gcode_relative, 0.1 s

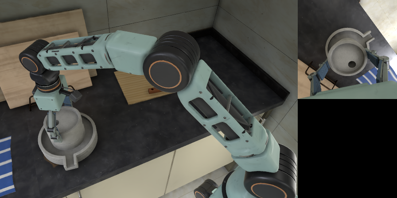R 583 266 111, 0 0 -100, -70 71 0, 118. Base. Camera 59 394 771, 47 -47 -74, -68 -74 4

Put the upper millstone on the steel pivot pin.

G91 G1 X0.0 Y0.0 Z0.0 A0.0 B0.0 C0.0 S128.9
